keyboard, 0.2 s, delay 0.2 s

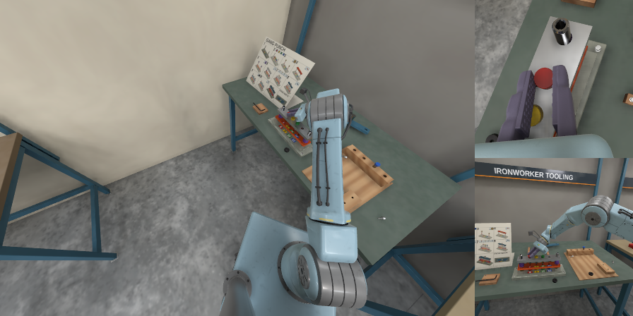R 289 579 673, -69 57 44, 55 1 84, 18. Camera 700, 0 84 54, 100 0 0

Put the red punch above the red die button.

> f1 s1 z10
